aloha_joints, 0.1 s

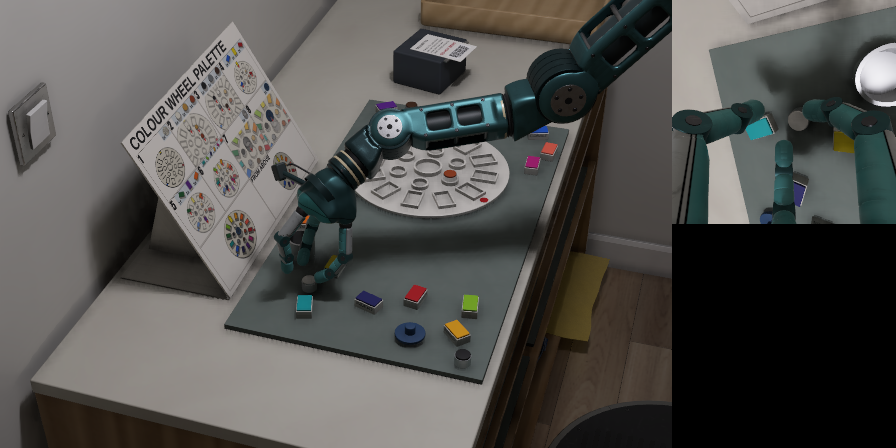R joints -23 36 47 51 -32 122, 626 315 57, 26 32 -91, -58 -70 -41, 42, tips 0 -29 152, 25 14 152, -26 15 152. Torso joints 776. Base. Camera 104 1583 1121, 28 -76 -58, -94 -33 -3
[-0.407, 0.630, 0.821, 0.882, -0.562, 2.123, 0.28, 0.000, -0.029, 0.152, 0.025, 0.014, 0.152, -0.026, 0.015, 0.152, 0.776, 0.000, 0.000, 0.000]

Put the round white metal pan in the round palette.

[-0.411, 0.666, 0.705, 0.988, -0.511, 2.001, 0.28, 0.000, -0.030, 0.152, 0.025, 0.014, 0.152, -0.025, 0.015, 0.152, 0.776, 0.000, 0.000, 0.000]
